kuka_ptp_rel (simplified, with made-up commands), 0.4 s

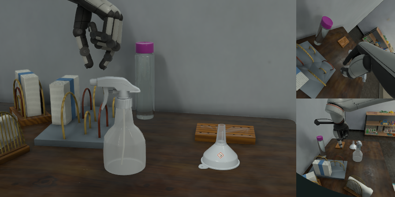R joints -31 26 78 -62 96 58, 633 211 214, -16 -1 -99, 61 -79 -9, 2, tips 21 49 176, 23 84 178, 9 62 105, -14 57 94, -30 56 84. Torso joints 419. Camera -115 -462 400, 79 55 -27, 57 -82 -1

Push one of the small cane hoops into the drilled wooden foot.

PTP_REL {A1 -1.85, A2 9.66, A3 -12.29, A4 -4.56, A5 11.65, A6 0.07}
GRIP(3.1)
